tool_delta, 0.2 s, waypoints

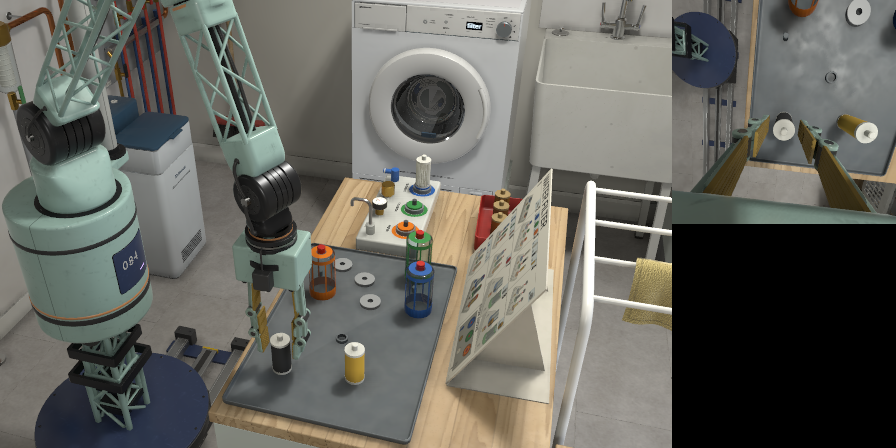R -122 960 1040, 0 100 0, 96 0 -30, 58. Base. Camera 1035, -1 55 83, 100 2 0

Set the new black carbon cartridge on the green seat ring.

R500500500500500500470 B500500500
